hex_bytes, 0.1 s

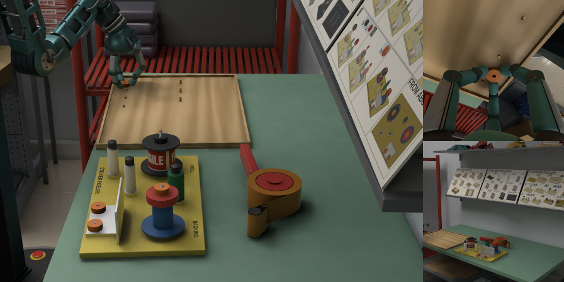R -243 664 1735, 0 100 0, -100 0 -4, 25, tips 0 -20 153, 19 11 152, -18 10 152. Base. Camera 688, 0 44 90, 100 -1 0

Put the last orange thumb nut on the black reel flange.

800800800800800800F07800800800800800800800800800800800800
